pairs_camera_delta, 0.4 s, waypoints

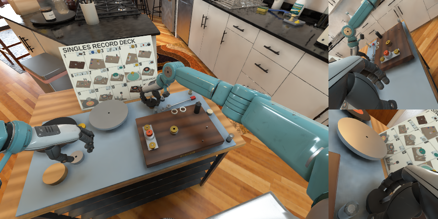R -65 -37 718, 0 67 74, -93 -28 25, 48, tips 15 14 124, 24 77 125, 6 78 125. L -241 122 410, -1 66 75, -73 51 -45, 34, tips 15 -22 124, 24 -71 125, 6 -71 125. Base. Head -18 49. Camera 561, 0 -66 -75

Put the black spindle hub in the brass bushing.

R: position x=+8 y=-23 z=-46 rotation rx=+0.0 ry=+0.0 rz=+0.1 grip=-15 thumb thumb_x=+2 thumb_y=+27 thumb_z=-6 index index_x=-1 index_y=-13 index_z=-2 middle middle_x=+0 middle_y=-13 middle_z=-3 | L: position x=+0 y=+0 z=+0 grip=+1 thumb thumb_x=+0 thumb_y=+0 thumb_z=+0 index index_x=+0 index_y=+0 index_z=+0 middle middle_x=+0 middle_y=+0 middle_z=+0
